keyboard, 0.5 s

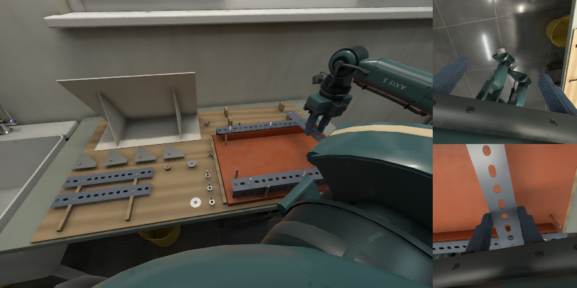R 318 338 431, 1 100 -1, 96 0 28, 39. L -441 191 -119, 0 100 1, 22 -1 98, 110. Base. Head -39 43. Camera 480, 0 68 73, 100 0 0

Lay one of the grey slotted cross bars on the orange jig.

R> d49 f20 w16 e6 x38
